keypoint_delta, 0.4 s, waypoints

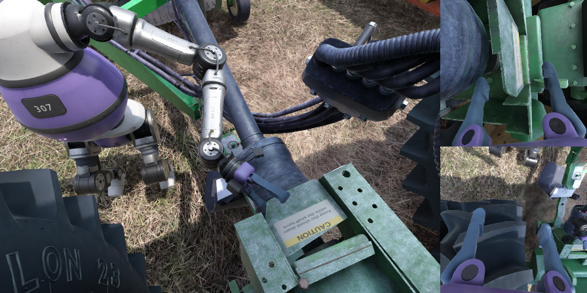R -525 276 363, 0 100 0, 99 0 14, 100. L 87 585 227, 75 17 -64, 18 -98 -5, 100. Camera 1444, -7 82 57, 100 9 0

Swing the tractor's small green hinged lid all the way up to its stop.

R500500500 L503471499500500501500500500
